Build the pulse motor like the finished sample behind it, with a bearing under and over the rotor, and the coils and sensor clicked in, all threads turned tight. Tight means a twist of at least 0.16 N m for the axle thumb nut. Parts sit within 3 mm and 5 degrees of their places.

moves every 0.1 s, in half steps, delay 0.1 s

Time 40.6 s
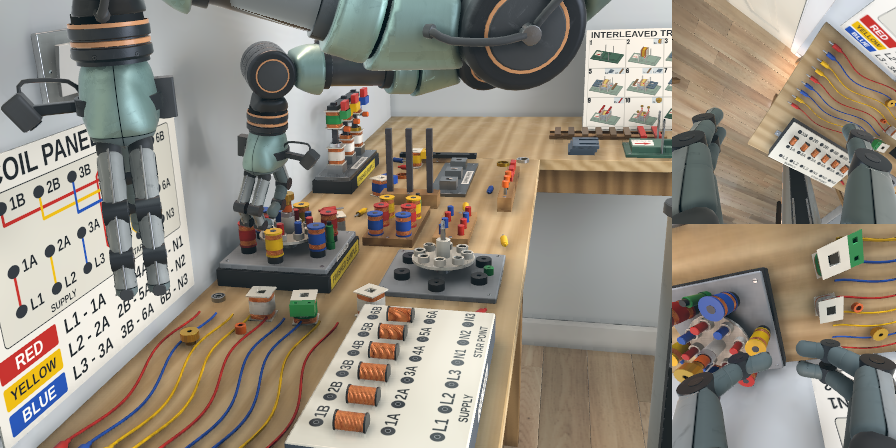C519 R464593521490599510460505408023t500479630i512520630m488520630e550534535 L456553393500600500475500597127t500575645i512426647m488426647e533513404

R434562490500520504500
R442574491500518504500
R453574491500516504500
R463566493500514504500
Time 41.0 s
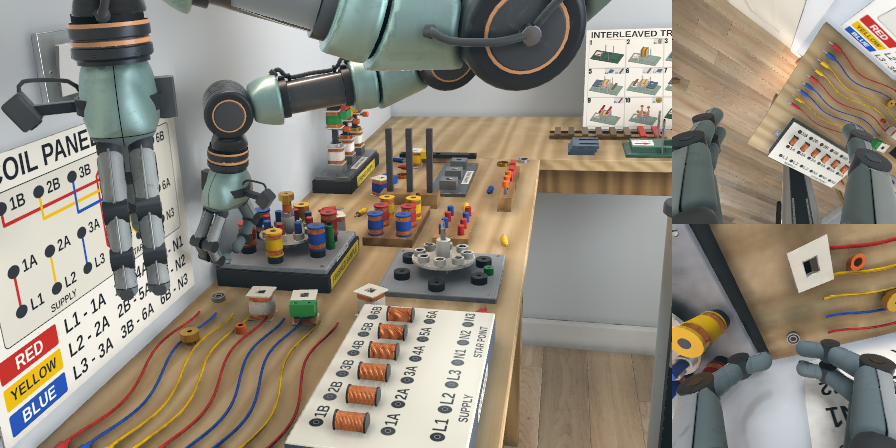C519 R450607519489599510448503415023t500480630i512520630m488520630e535532526 L456553393500600500475500597127t500575645i512426647m488426647e533513404

R480546497500512504500
R491528499499508503500
R500512500
hold
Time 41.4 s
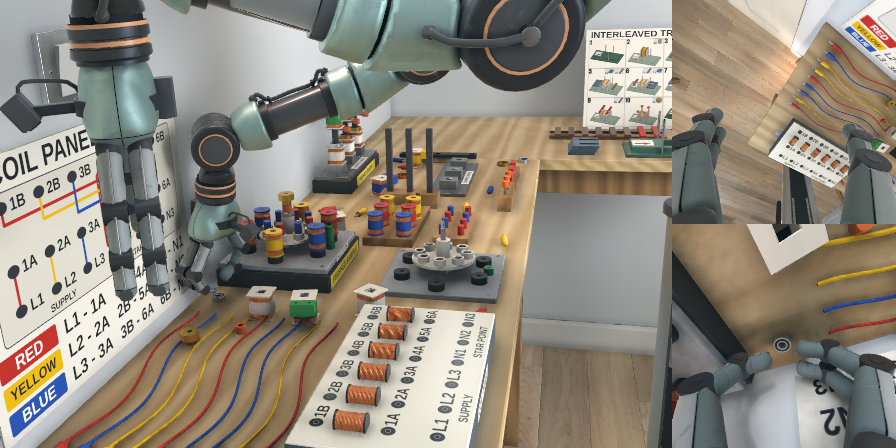C519 R445617519489599511442502419023t500480630i512520630m488520630e526529521 L456553393500600500475500597127t500575645i512426647m488426647e533513404

hold
hold
R502504499
R500510500
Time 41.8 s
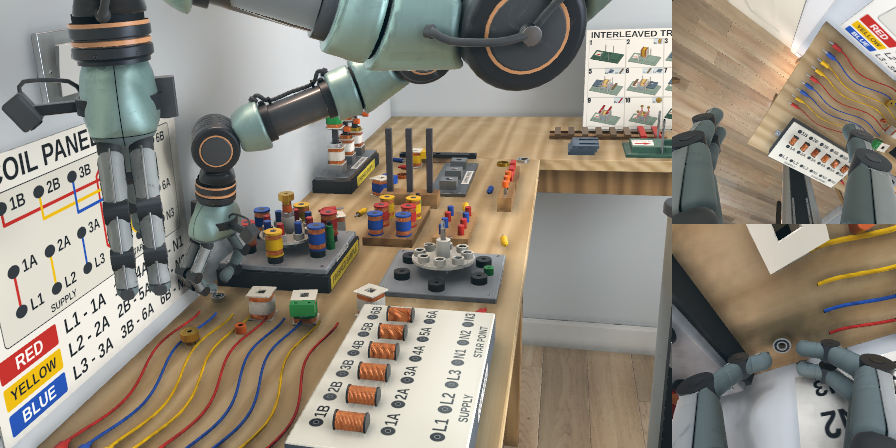C519 R445617519488599511442502419023t500480630i512520630m488520630e526528521 L456553393500600500475500597127t500575645i512426647m488426647e533513404

R500516500
R503518501
R502514499
R502510499
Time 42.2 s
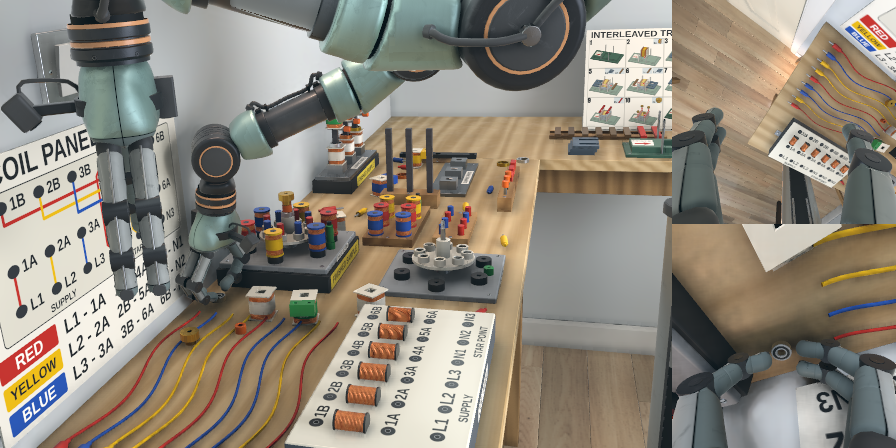C519 R445621519488599511442502419023t500480630i512520630m488520630e523527519 L456553393500600500475500597127t500575645i512426647m488426647e533513404

hold
hold
hold
Rt500506500i500495500m500495500
hold
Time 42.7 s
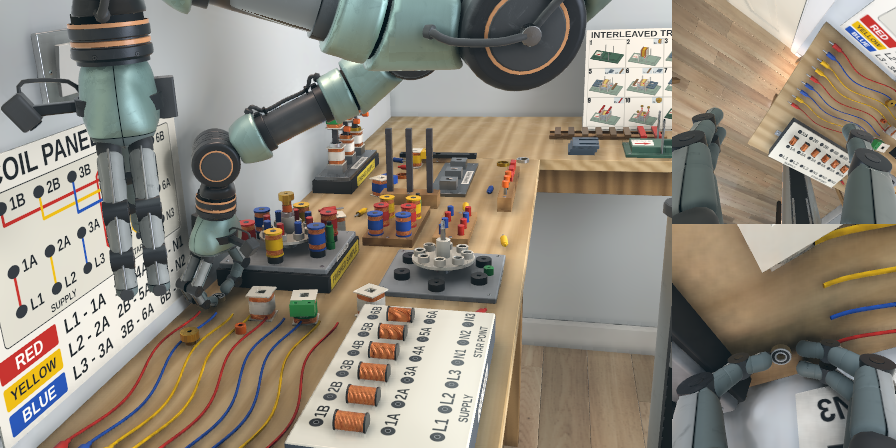C519 R445622519488599511442502419023t500480630i512520630m488520630e522527519 L456553393500600500475500597127t500575645i512426647m488426647e533513404

Rm500495500
Rt500503500i500495500m500495500
Rt500502500i500495500m500495500
Rt500498500i500499500m500499500
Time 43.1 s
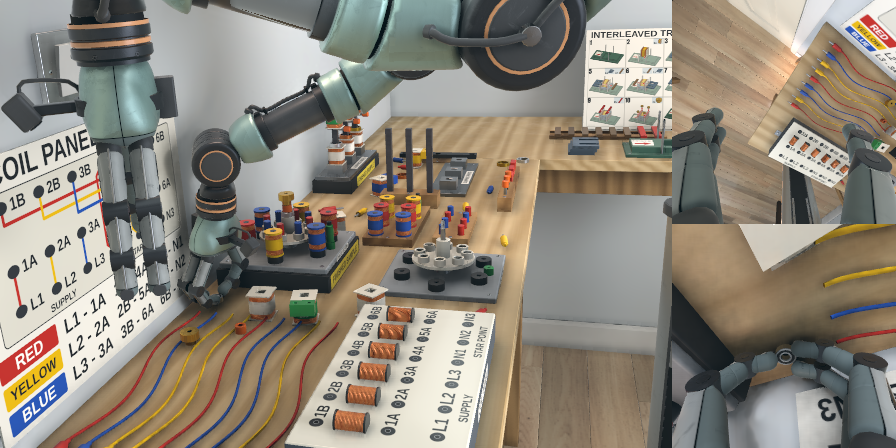C519 R445622519488599511442502419013t500485630i512515631m488514631e522527519 L456553393500600500475500597127t500575645i512426647m488426647e533513404

Rt500500498i500499498m500499498
Rt500503497i500498498m500498498
Rt500504497i500497498m500497498
Rt500504498
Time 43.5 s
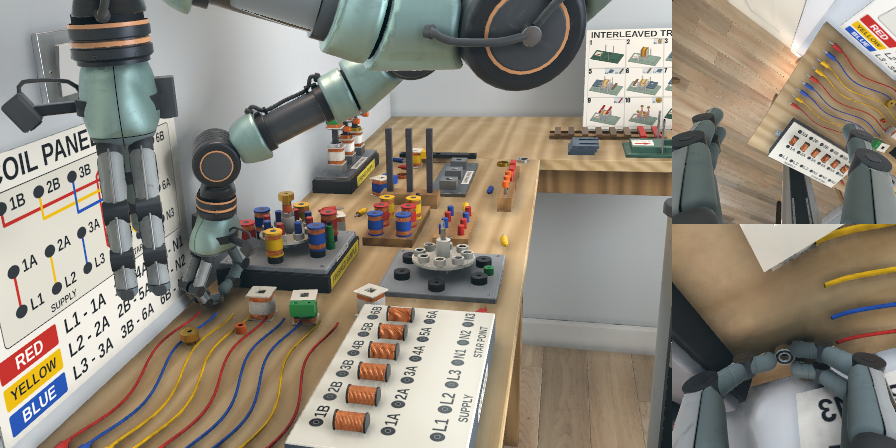C519 R445622519488599511442502419012t500484629i512514630m488514630e522527519 L456553393500600500475500597127t500575645i512426647m488426647e533513404

R504496499t500505498m500496498
R507496495
R512492491
R516484487i500496499
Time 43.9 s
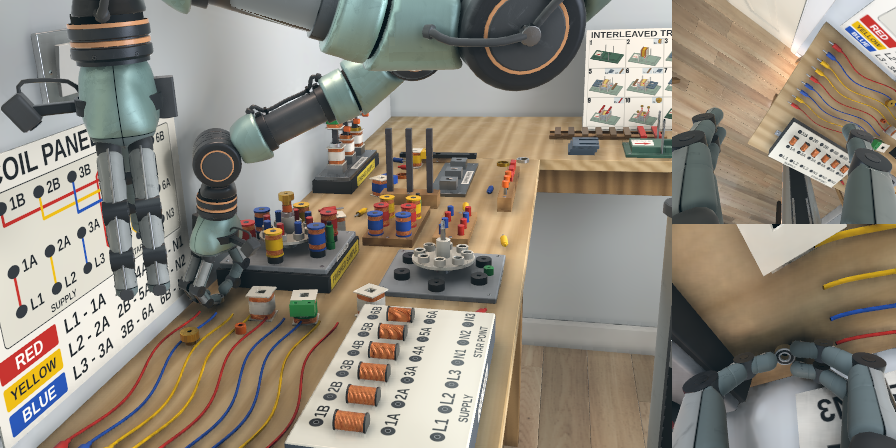C519 R445622518488599511442502419012t500485629i512514630m488514630e523527519 L456553393500600500475500597127t500575645i512426647m488426647e533513404

R521474487
R521462487
R520466490
R511482496
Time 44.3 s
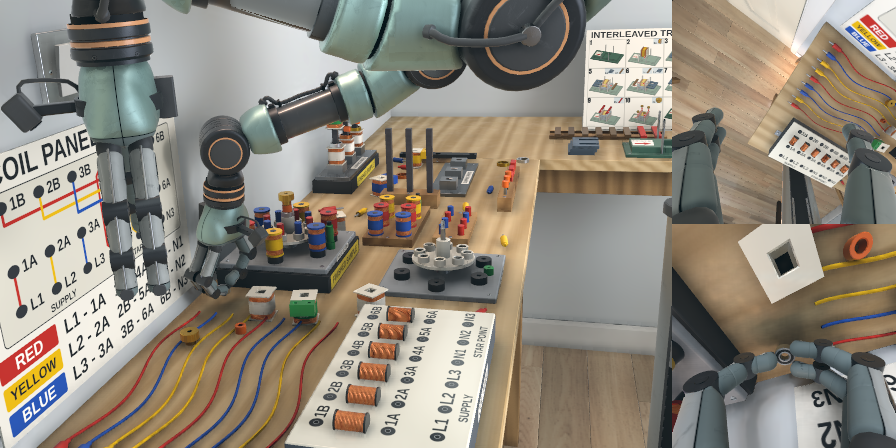C519 R449616516488599511442502419012t500485629i512514631m488514630e530530520 L456553393500600500475500597127t500575645i512426647m488426647e533513404

R504494499
hold
hold
hold
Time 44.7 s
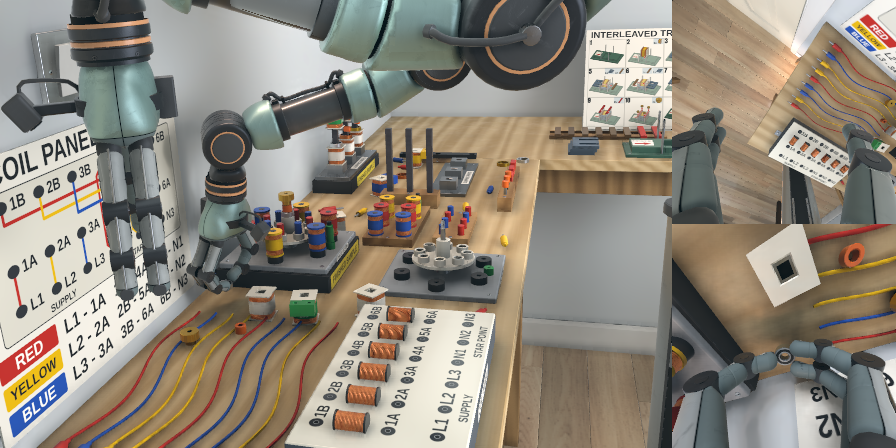C519 R450615515488599511442502419012t500485629i512514631m488514630e531531520 L456553393500600500475500597127t500575645i512426647m488426647e533513404

R511486500
R520474503
R533456506
R544438508499500498500
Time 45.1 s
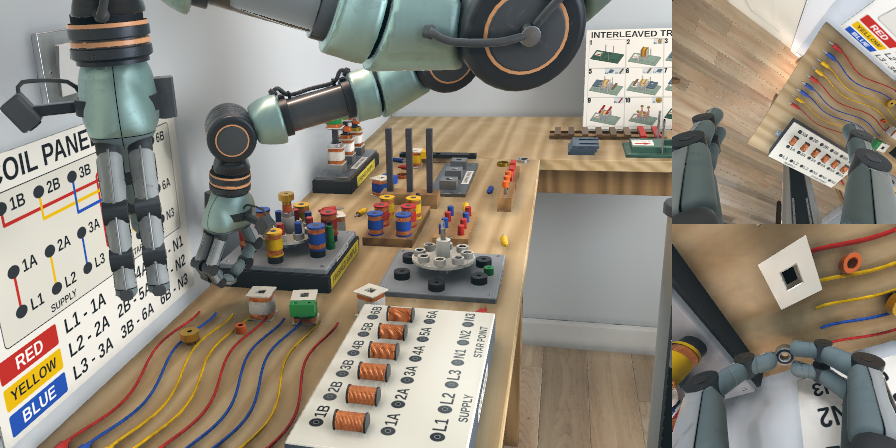C519 R452612516488599511442502419012t500485629i512514631m488514630e534532521 L456553393500600500475500597127t500575645i512426647m488426647e533513404

R556430510
R565430511
R576442513501500497500
R583462514500500496500
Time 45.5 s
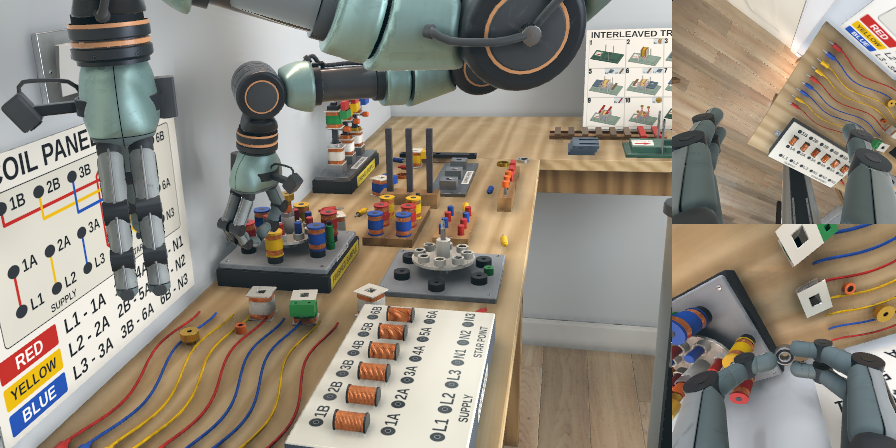C519 R464597518489599510442502419012t500485629i512514631m488514630e547535529 L456553393500600500475500597127t500575645i512426647m488426647e533513404

R594480519
R600492518499502496500t500504498i500496497
R602498519
R602500519499500496500
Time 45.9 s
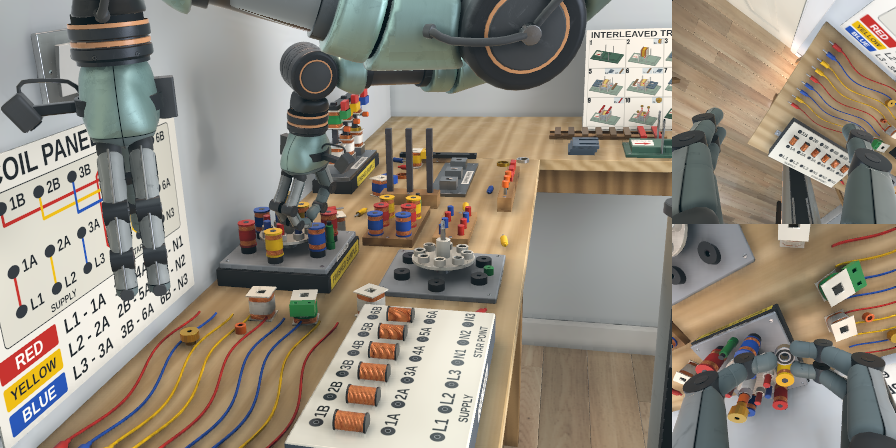C519 R484594522491599510441503419012t500485629i512514631m488514630e563534539 L456553393500600500475500597127t500575645i512426647m488426647e533513404

R602500518
R604498519499500496500
R602498518
R602500518499500496500
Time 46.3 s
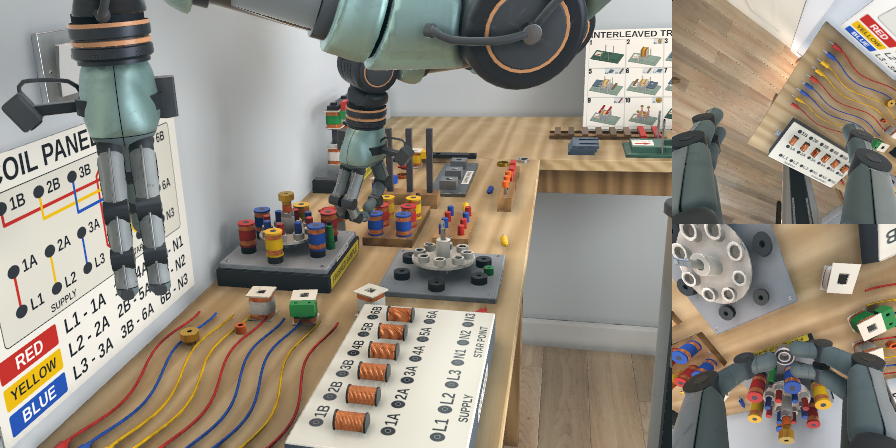C519 R506594526493599509442504419012t500485629i512514630m488513630e581527550 L456553393500600500475500597127t500575645i512426647m488426647e533512404

R602500518
R600500518
R586504515499502498500
R570510513499502496500
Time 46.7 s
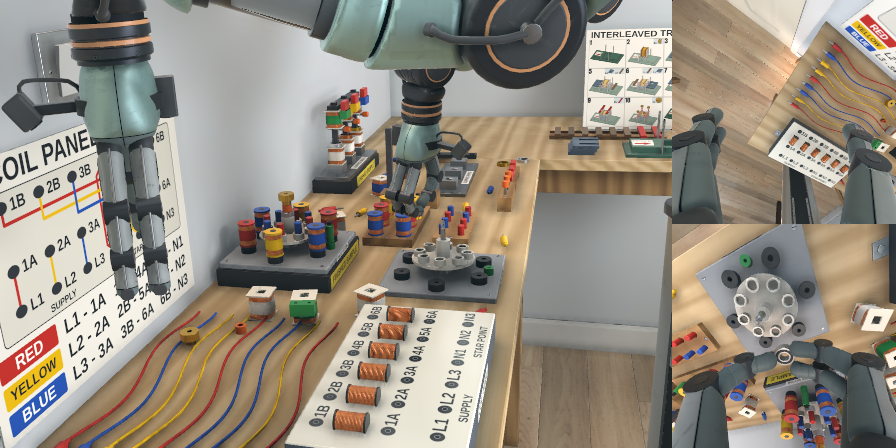C519 R527594530494599509442504419012t500485629i512514630m488513630e596514560 L456553393500600500475500597127t500575645i512426647m488426647e533512404

R546512507
R523512504
R509506501
R504502499
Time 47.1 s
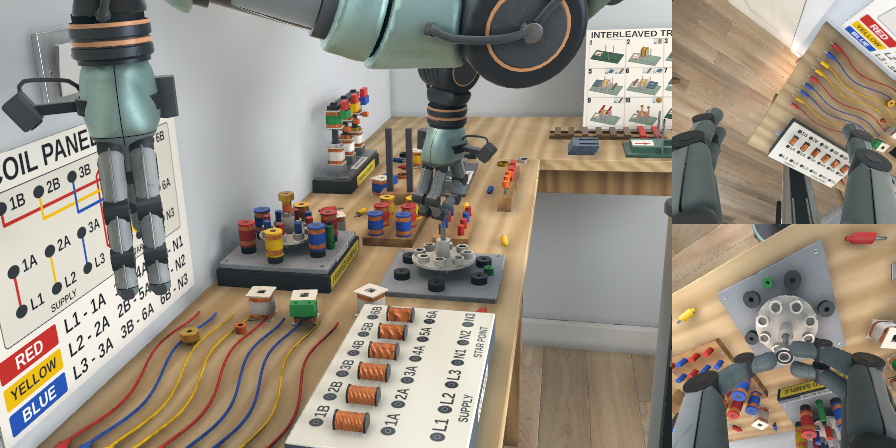C519 R535597532496600508441504419012t500485629i512514630m488513630e602508562 L456553393500600500475500597127t500575645i512426647m488426647e533512404

hold
hold
R502502499502500499500
R502506499504500499500
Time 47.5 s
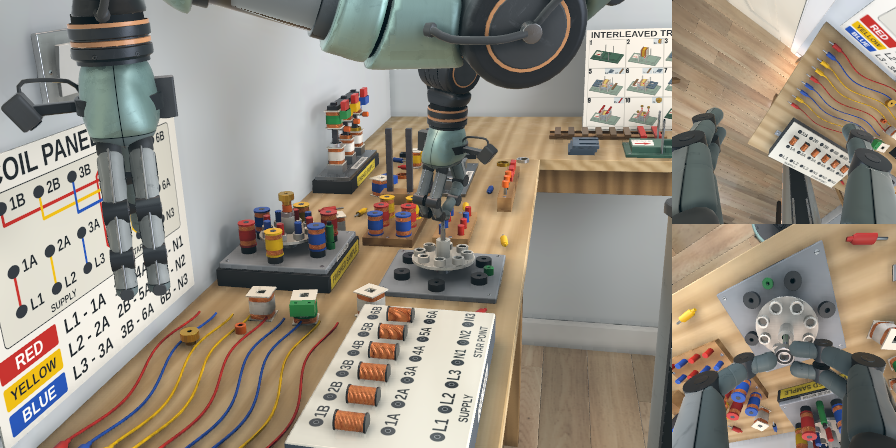C519 R535597532496600508441504419012t500484629i512514630m488513630e602508562 L456553393500600500475500597127t500575645i512426647m488426647e533512404

R502512499
R503514497
R501512497
R502508499
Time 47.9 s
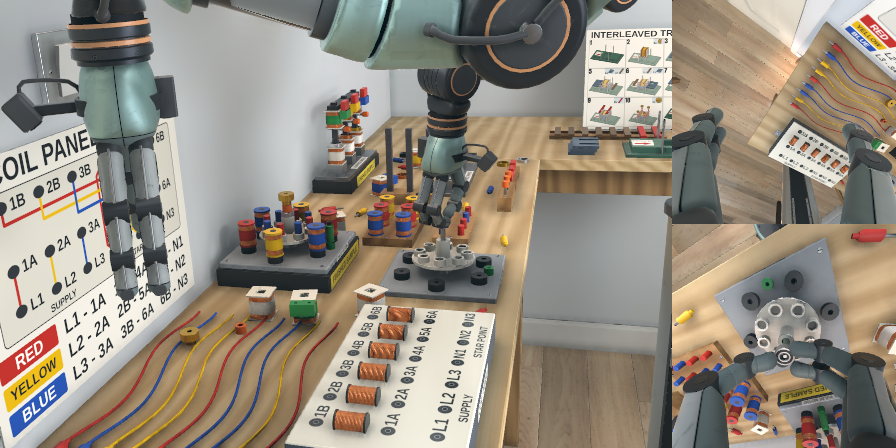C519 R535600532497599510441506419012t500484629i512514630m488513630e603511558 L456553393500600500475500597127t500575645i512426647m488426647e533512404

R503504501
hold
R502500499
Rm500497500
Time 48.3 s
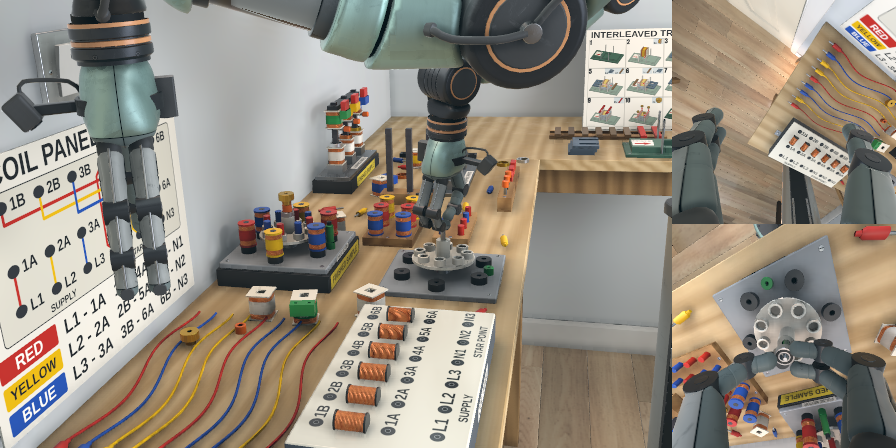C519 R535601532497599510441506419012t500484629i512514630m488513630e603511557 L456553393500600500475500597127t500575645i512426647m488426647e533512404

Rt500507496i500494496m500495498
R502500499t500515491i500488493m500489495
R502504499t500523483i500481488m500482489
R502514499t500525480i500479486m500480487
R502526499t500526479i500478486m500479487
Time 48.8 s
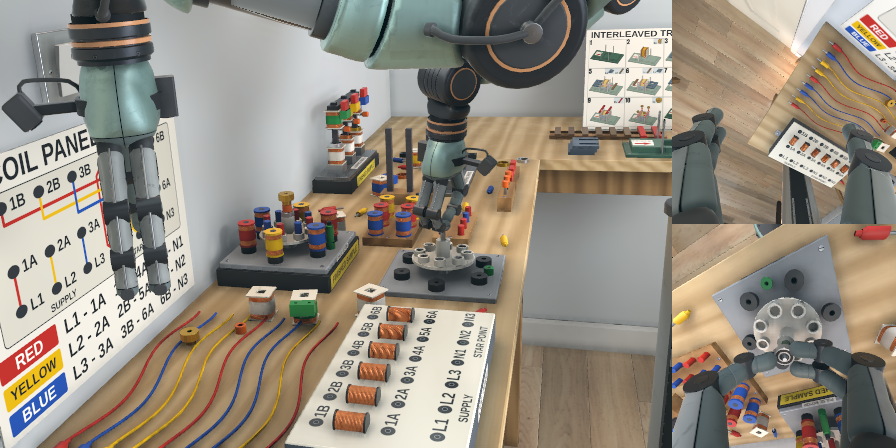C519 R535601532497599510441506419012t500485630i512513630m488513630e603511557 L456553393500600500475500597127t500575645i512426647m488426647e533512404

R503534501i500479487
R503542501t500527478i500480490m500479488
R503550503
R503554503
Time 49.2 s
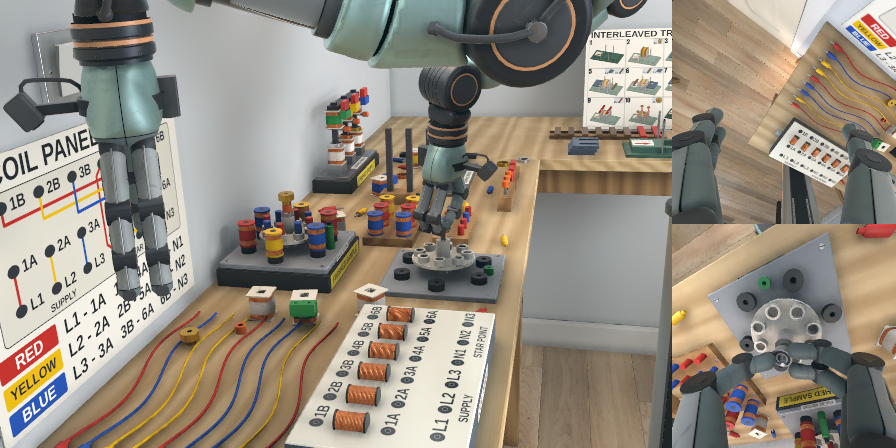C519 R535603531496599511441506419012t500483629i512512626m488512627e603513555 L457553393500600500475500597127t500575645i512426647m488426647e533512404

R497500503500500500500t500528482m500481491
hold
Rt500528479i500481490m500480487
hold
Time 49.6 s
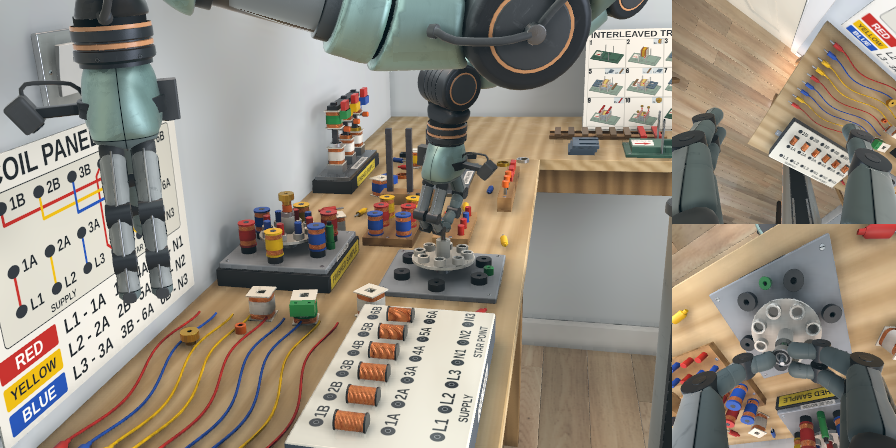C519 R535602531497599511442507419011t500483630i512511628m488511629e604513554 L456553393500600500475500597127t500575645i512426647m488426647e533513404

hold
hold
R497504503
R499502503
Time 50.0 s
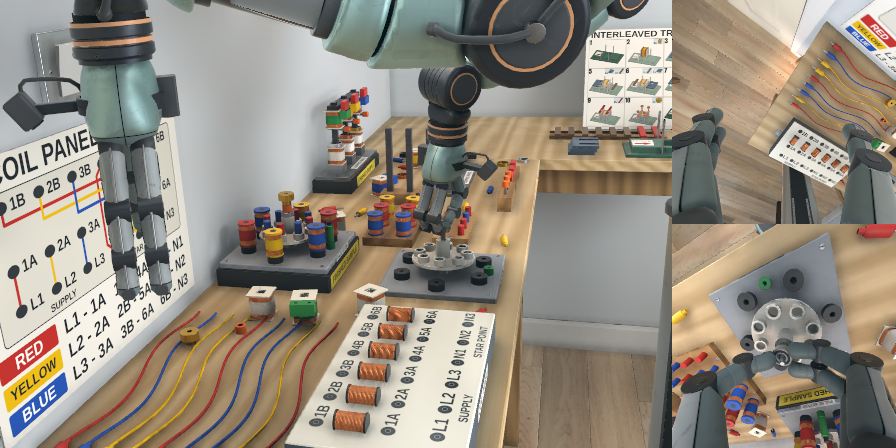C519 R535602531496599511442507419011t500483630i512511628m488511629e603513554 L456552393500600500475500597127t500575645i512426647m488426647e533512404

hold
R500500500
R500498500
R502498499t500523483i500484491m500483489
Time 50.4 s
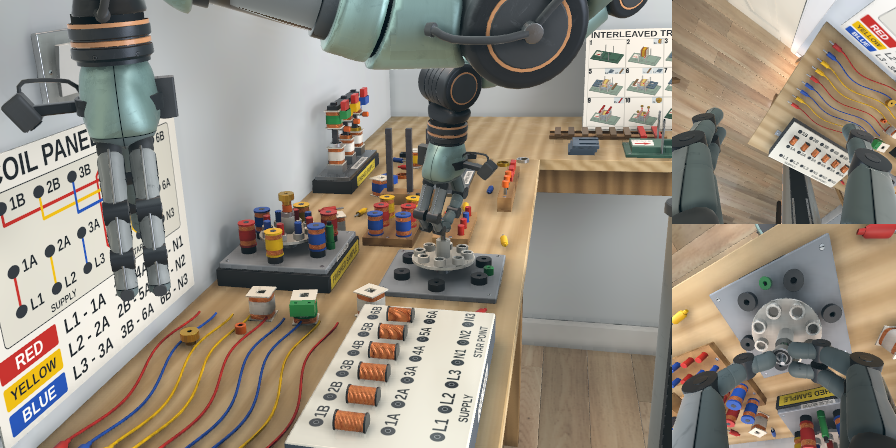C519 R535602531496599511442507419011t500484631i512512628m488512630e604513555 L456553393500600500475500597127t500575645i512426647m488426647e533512404

Rt500510494i500493497m500493496
Rt500499500i500500499m500500499
Rt500498500i500502500m500502500
Rt500496499i500504500m500504500
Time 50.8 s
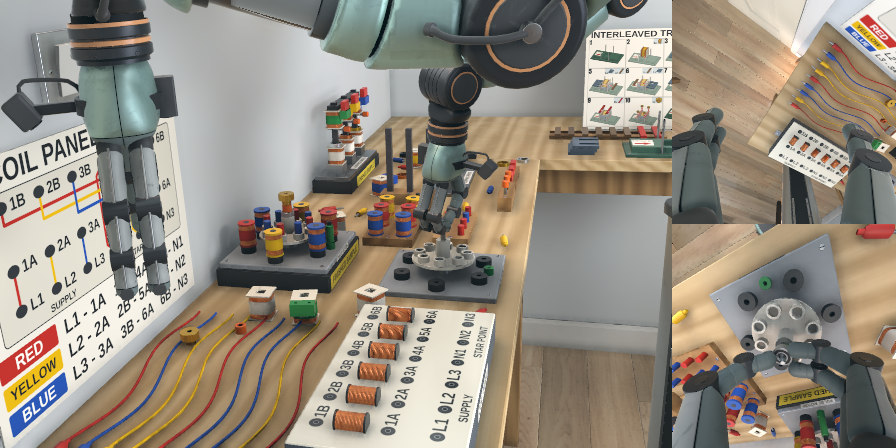C519 R535602531496599511442507419011t500484631i512512629m488512630e604513555 L456553393500600500475500597127t500575645i512426647m488426647e533512404

Rt500495499i500505500m500505500
Rt500494499i500506501m500507500
Rt500497499
Rt500500499i500503502
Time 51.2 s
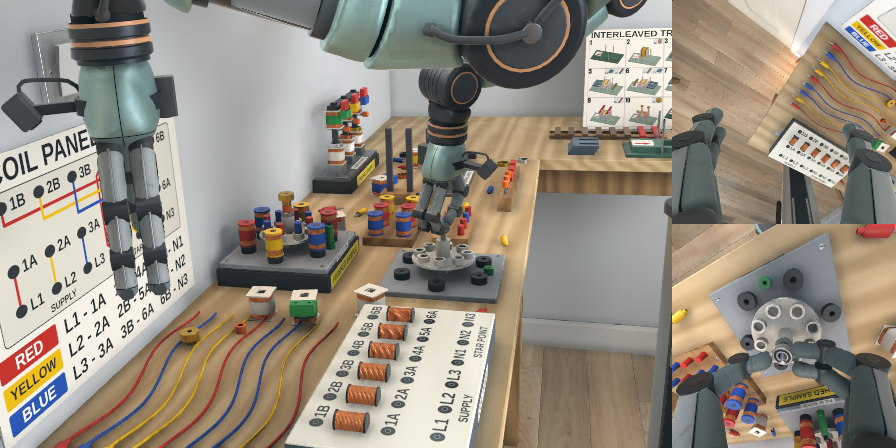C519 R535602531496599511442506419021t500479630i512516629m488516630e604512555 L456553393500600500475500597127t500575645i512426647m488426647e533512404

Ri500502501
hold
R502500499495500498500
R501500502490500497500
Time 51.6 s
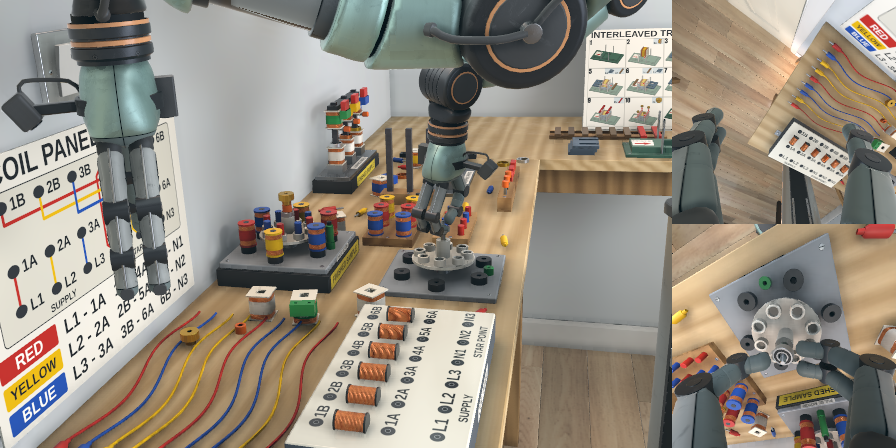C519 R535602531496599510442506419024t500478629i512519630m488520630e604512555 L456553393500600500475500597127t500575645i512426647m488426647e533512404

R501498502488500496500
R503498503487500494500
R503498501490500496500
R502498499493500499500
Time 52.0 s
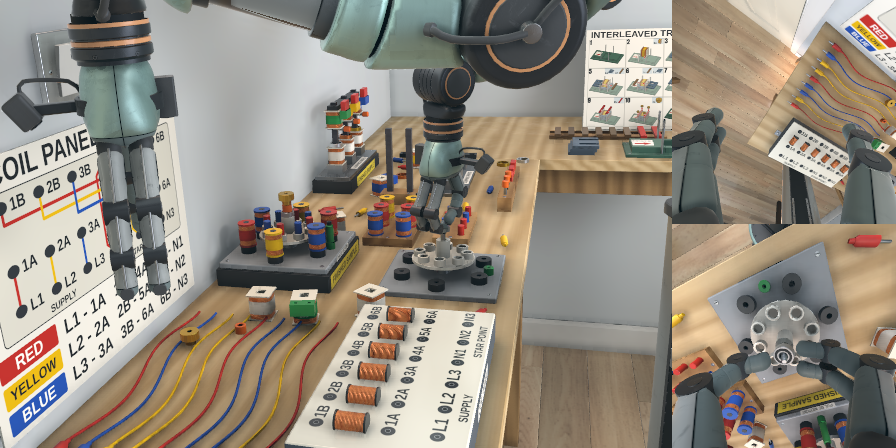C519 R535602532499600502442501419024t500478629i512520630m488520630e600510562 L456553393500600500475500597127t500575645i512426647m488426647e533512404

R504498499
hold
hold
hold
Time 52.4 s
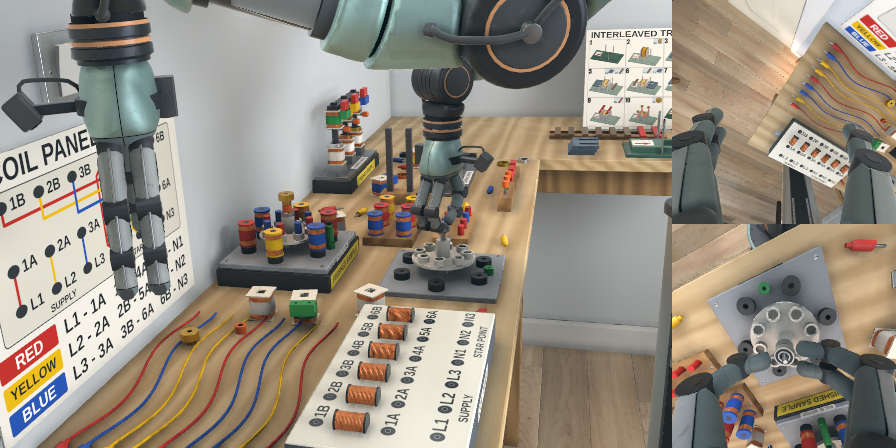C519 R535602532500600499442499419024t500478629i512520630m488520630e598508565 L456553393500600500475500597127t500575645i512426647m488426647e533512404

R502498499493500505500
R503500501487500512500
R503500503484500513500
R503498501484500513500
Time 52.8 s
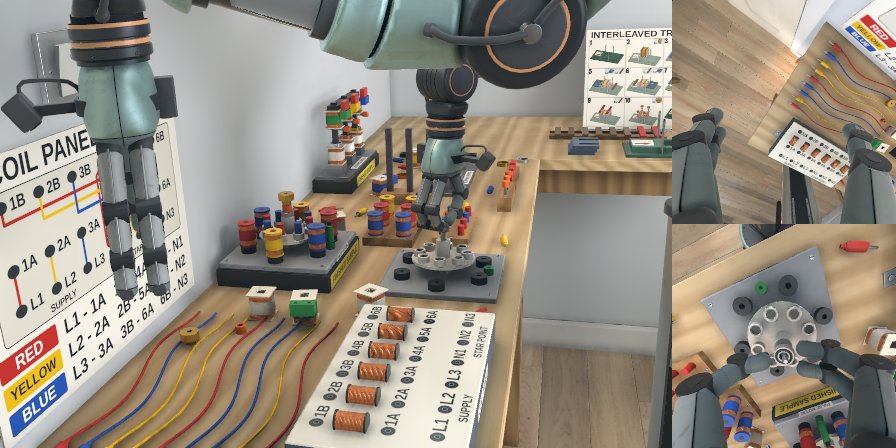C519 R535602532495600494442492419024t500478629i512520630m488520630e598505568 L456553393500600500475500597127t500575645i512426647m488426647e533512404

R503498501490500508500
hold
hold
hold
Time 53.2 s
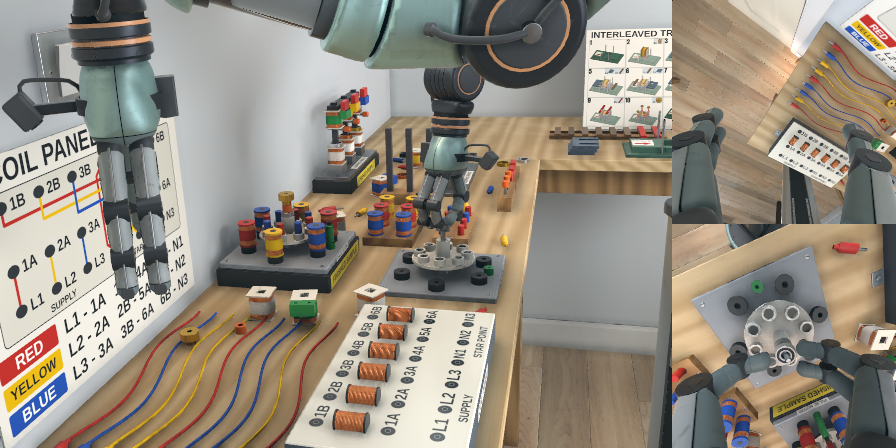C519 R535602532490599488443484420024t500478629i512520630m488520630e597499573 L456553393500600500475500597127t500575645i512426647m488426647e533512404

hold
Rt500505500i500496500m500496500
Rt500506500
Ri500496500m500496500
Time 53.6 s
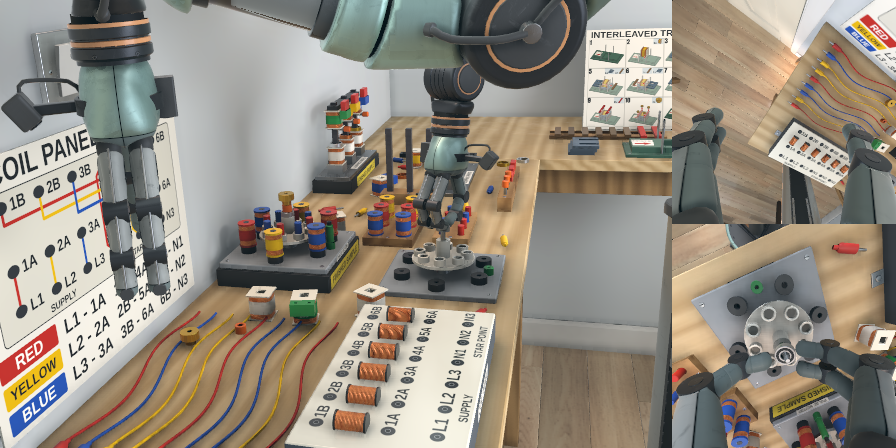C519 R535602532490599488443484420021t500481629i512518630m488518630e597499573 L456553393500600500475500597127t500575645i512426647m488426647e533512404

Rt500503500i500496500m500495500
Rt500502500i500496500
Rt500503500i500501500m500496500
Rt500498500i500501500m500495500
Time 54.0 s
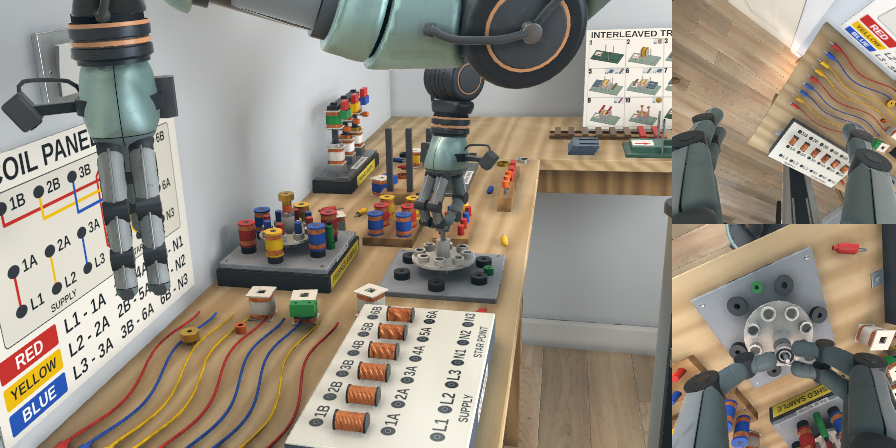C519 R535602532490599488443484420013t500484629i512515631m488514630e597499573 L456553393500600500475500597127t500575645i512426647m488426647e533512404

Rt500499500i500499500m500501500
Rt500501499i500497499m500499499
Rt500504498i500496498m500498498
Rt500504498i500496498
hold
Rt500503499
R501496497507500495500
R501494497512500491500
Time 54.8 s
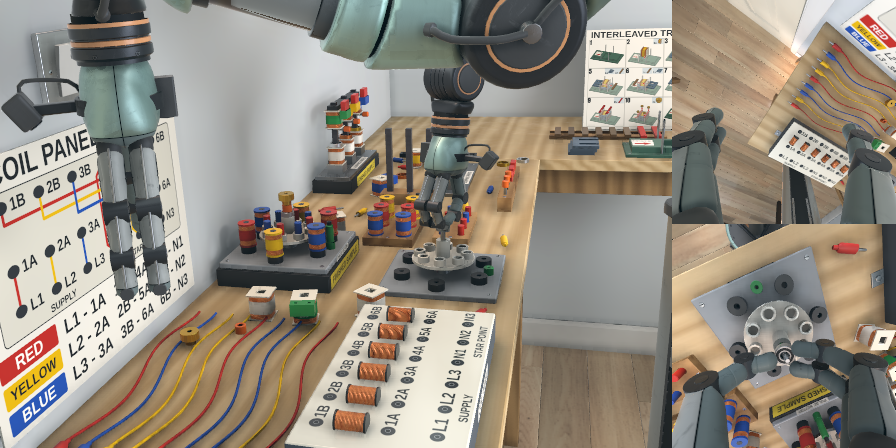C519 R535602532490599488443484420012t500485629i512515631m488513630e597500573 L456553393500600500475500597127t500575645i512426647m488426647e533512404

R501494497513500490500
R501494497513500490500t500503498
R503494497512500491500t500504497i500496498m500497499
hold
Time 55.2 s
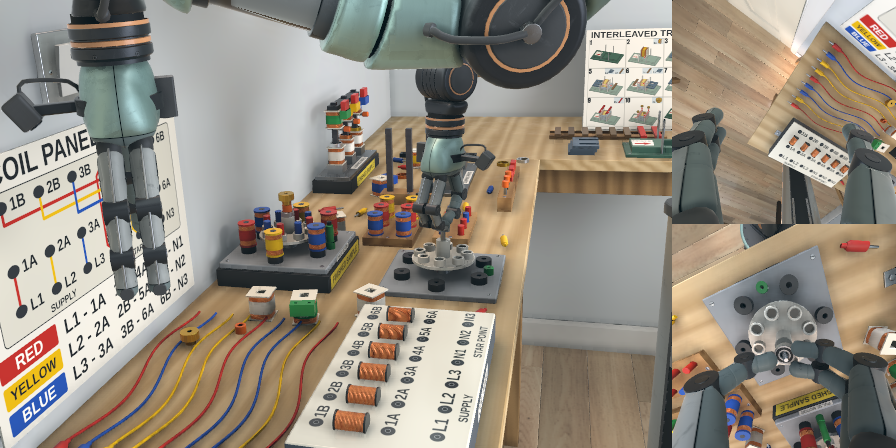C519 R535602532497600497442496419012t500485630i512515631m488512630e598505568 L456553393500600500475500597127t500575645i512426647m488426647e533512404

R504498499i500497499
Rt500502499i500497499m500497499
Rt500502500
Rt500502503i500497502m500497502
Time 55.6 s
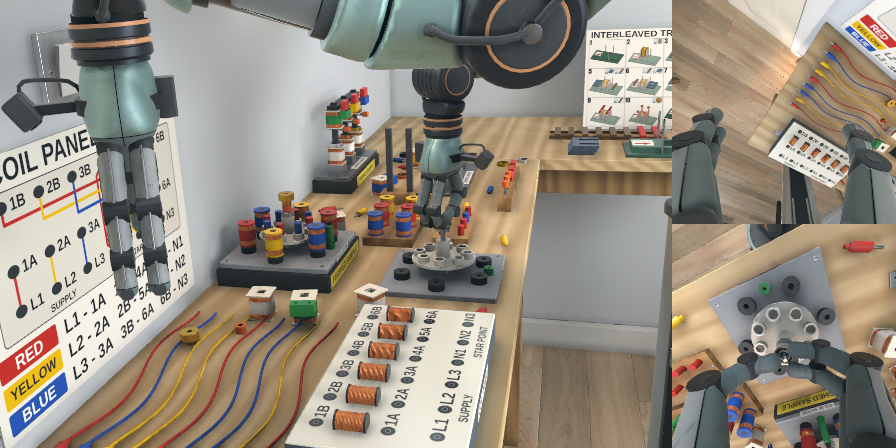C519 R535601532500600499442499419005t500489627i512511629m488509629e598507566 L456553393500600500475500597127t500575645i512426647m488426647e533512404

Rt500502503m500497502
Rt500503502i500497502m500497502
Rt500489501i500512501m500514501
R502500499t500485500i500515500m500518500
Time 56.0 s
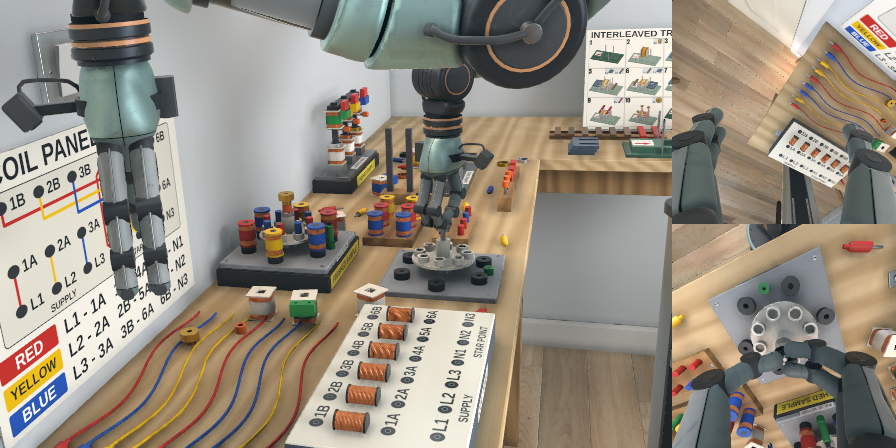C519 R535601532499600499442499419000t500491630i512508630m488506630e598507566 L456553393500600500475500597127t500575645i512426647m488426647e533512404

Rt500485499i500517499m500520499
Rt500495500i500509500m500511500
Rt500501500i500501500m500501500
Ri500497501m500496501
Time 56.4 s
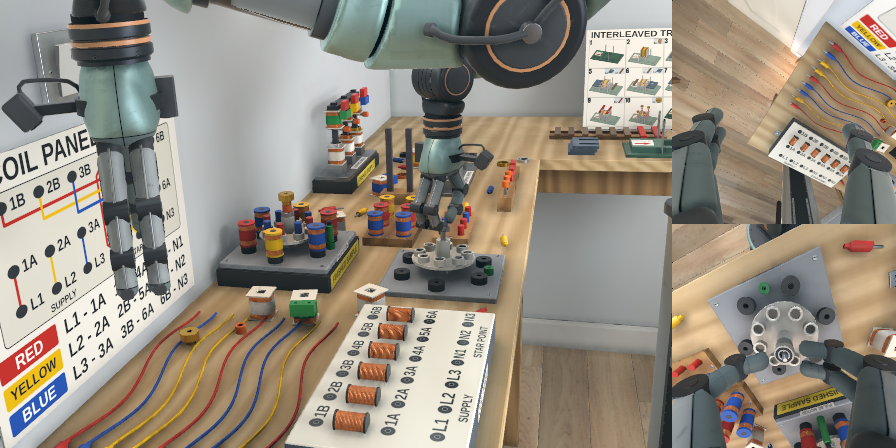C519 R535601532500600499442499419031t500476629i512523630m488525630e598507566 L456553393500600500475500597127t500575645i512426647m488426647e533512404

R502500499
R502504499m500497500
R502504499
Ri500499500
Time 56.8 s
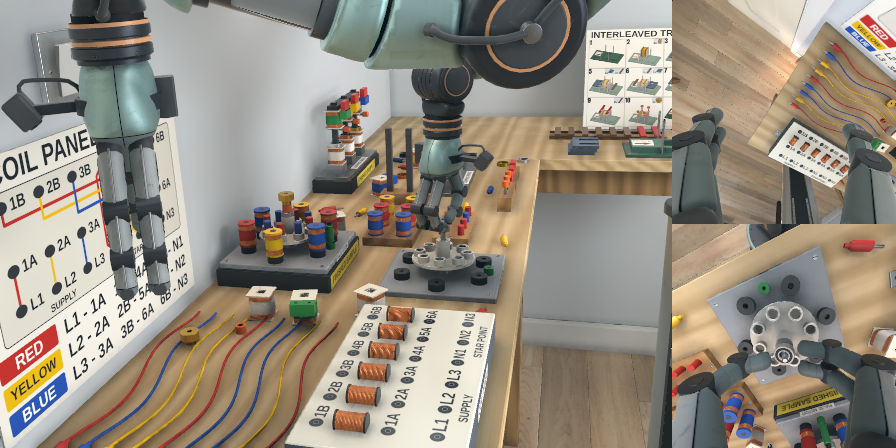C519 R535602532500600499442499419025t500479630i512521631m488521631e598508565 L456553393500600500475500597127t500575645i512426647m488426647e533512404

R502498499502500499500
hold
hold
hold
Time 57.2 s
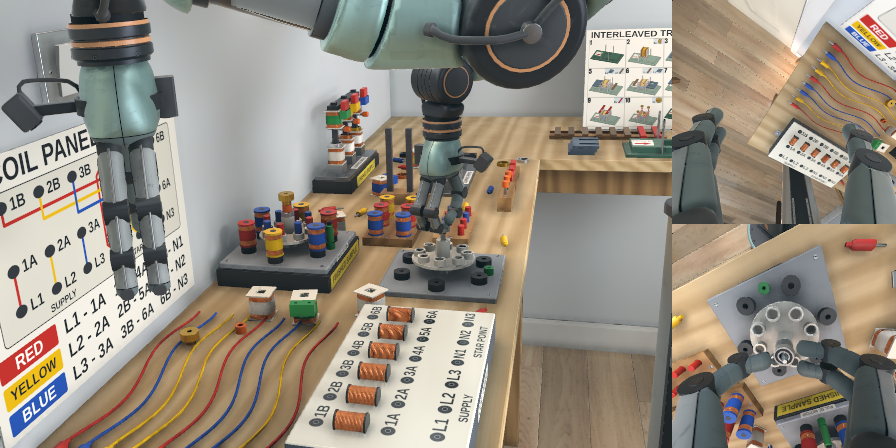C519 R535602532500600500442500419024t500479630i512520631m488520631e598508565 L456553393500600500475500597127t500575645i512426647m488426647e533512404

R503496501
R505494502
R507494506
R507494506
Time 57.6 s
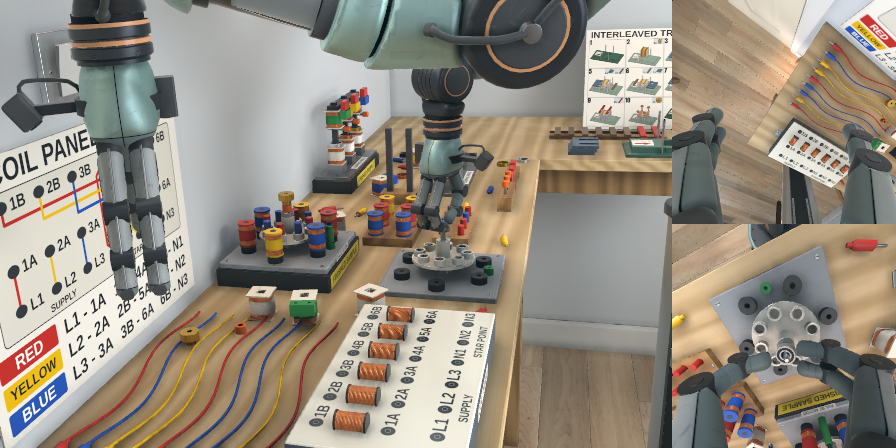C519 R535602532500600500442500419024t500479630i512520631m488520631e598508565 L456553393500600500475500597127t500575645i512426647m488426647e533512404

R509496507
R509498505
R506502504
R503504501
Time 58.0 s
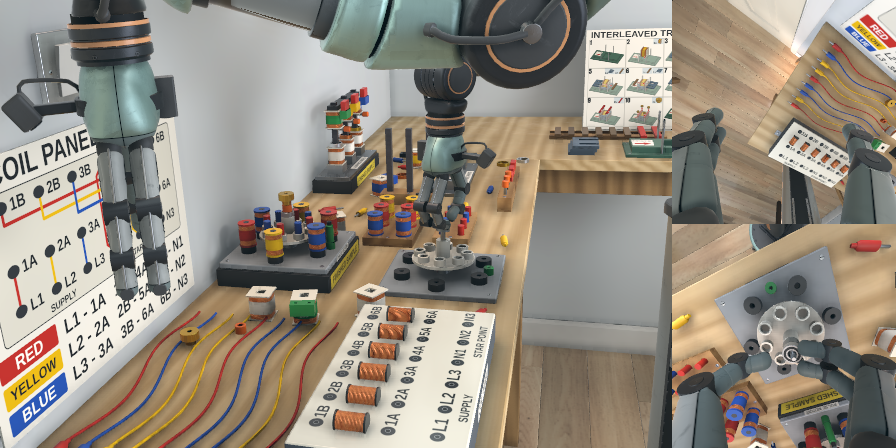C519 R536601533500600500442500419025t500479630i512521631m488521631e598505568 L456553393500600500475500597127t500575645i512426647m488426647e533512404

R503506501i500498499
R503506501m500499500
R503506503
R503506503i500497499
